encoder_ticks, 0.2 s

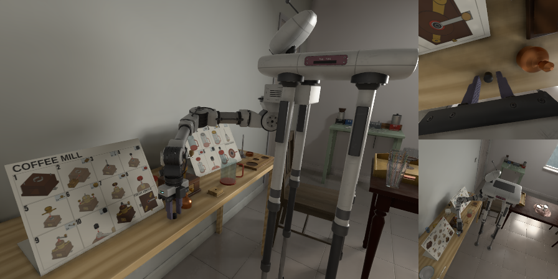R joints -38 92 -105 84 -85 75 121, 352 564 20, -1 0 -100, 0 -100 0, 35. Torso joints 644. Base. Camera -182 1087 490, 57 -78 -24, -80 -60 3
1619,3100,856,3006,1077,2906,3424,35,644,0,0,2048

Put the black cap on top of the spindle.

1618,3095,851,3004,1072,2901,3425,35,644,0,0,2048
